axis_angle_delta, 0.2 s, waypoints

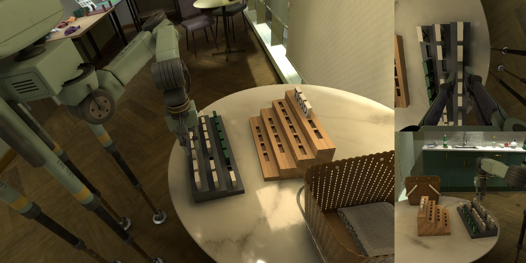R 511 -102 881, 0 0 -100, -100 -5 0, 17. Base. Camera 596 -577 1346, -9 75 -65, 98 -6 -19

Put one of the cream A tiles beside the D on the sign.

position: -0.1 0.0 -0.1; rotation: -0.97 0.12 -0.21 0.2
base: 0.0 0.0 0.0
